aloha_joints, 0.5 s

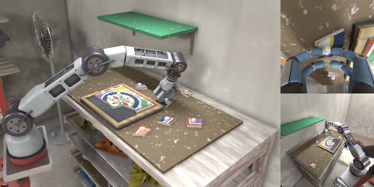R joints 11 50 51 21 86 160, 1021 -51 35, -5 37 -93, -100 -10 1, 18, tips 18 -18 130, 18 16 131, -18 15 130, -18 -15 130. Torso joints 255. Base. Camera 404 -1126 712, 36 81 -47, 91 -41 0
[0.199, 0.879, 0.896, 0.361, 1.497, 2.795, 0.14, 0.018, -0.018, 0.130, 0.018, 0.016, 0.131, -0.018, 0.015, 0.130, -0.018, -0.015, 0.130, 0.255, 0.000, 0.000, 0.000]

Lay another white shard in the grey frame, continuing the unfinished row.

[0.198, 0.879, 0.895, 0.361, 1.497, 2.795, 0.15, 0.018, -0.019, 0.131, 0.018, 0.016, 0.131, -0.018, 0.005, 0.130, -0.018, -0.006, 0.130, 0.255, 0.000, 0.000, 0.000]
